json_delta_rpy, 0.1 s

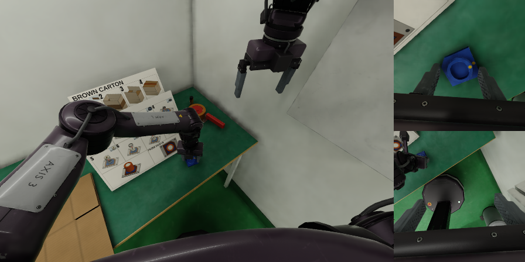R 446 -237 437, 0 0 -100, 0 -100 0, 110. L 493 -44 23, 0 0 -100, -26 -97 0, 60. Base. Camera 131 -14 690, 62 -10 -78, -16 -99 0

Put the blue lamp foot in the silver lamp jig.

{"left": {"grip": 0.31}}
